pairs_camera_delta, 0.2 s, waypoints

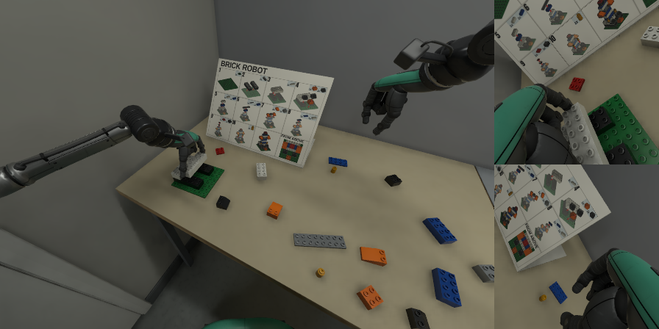R 290 -95 435, 0 71 71, -13 -70 70, 15, tips 15 25 125, 15 68 125, 6 44 75, -10 40 67, -22 39 60. L -167 -7 592, 0 72 70, -40 64 -65, 66, tips 15 10 124, 15 -97 126, 6 -45 63, -10 -43 56, -22 -42 51. Base. Head -2 40. Camera 483, 0 -71 -71

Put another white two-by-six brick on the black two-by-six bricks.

R: position x=+0 y=+0 z=+0 grip=+1 thumb thumb_x=+0 thumb_y=+0 thumb_z=+0 index index_x=+0 index_y=+0 index_z=+0 middle middle_x=-1 middle_y=+0 middle_z=-1 ring ring_x=+0 ring_y=+0 ring_z=+0 little little_x=+0 little_y=+0 little_z=+0 | L: position x=-7 y=+6 z=+10 rotation rx=+0.5 ry=+0.3 rz=-0.3 grip=-15 thumb thumb_x=+0 thumb_y=-27 thumb_z=+4 index index_x=+1 index_y=+26 index_z=+2 middle middle_x=+0 middle_y=+0 middle_z=+0 ring ring_x=+0 ring_y=+0 ring_z=+0 little little_x=+0 little_y=+0 little_z=+0 | base forward=+0 left=+0 turn_left=+0.0
